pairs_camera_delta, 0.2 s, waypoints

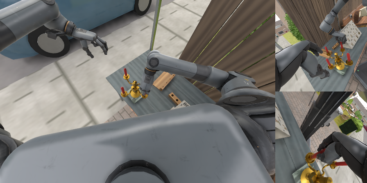R 58 -7 612, -5 35 94, -32 88 -34, 8, tips 17 34 123, 24 57 124, 6 61 124, -14 43 56. L -223 -217 521, 23 58 78, -96 25 10, 67, tips 17 -5 124, 27 -88 125, 6 -88 125, -13 -41 67. Base. Head -11 66. Camera 835, 0 -41 -91

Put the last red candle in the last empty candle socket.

R: position x=+1 y=+5 z=+8 rotation rx=+0.9 ry=-0.1 rz=+0.6 grip=-8 thumb thumb_x=+5 thumb_y=+29 thumb_z=-13 index index_x=-1 index_y=-16 index_z=-7 middle middle_x=+0 middle_y=-14 middle_z=-7 ring ring_x=+0 ring_y=+0 ring_z=+0 | L: position x=+0 y=+0 z=+0 grip=+1 thumb thumb_x=+0 thumb_y=+0 thumb_z=+0 index index_x=+0 index_y=+0 index_z=+0 middle middle_x=+0 middle_y=+0 middle_z=+0 ring ring_x=+0 ring_y=+0 ring_z=+0 | base forward=+0 left=+0 turn_left=+0.0
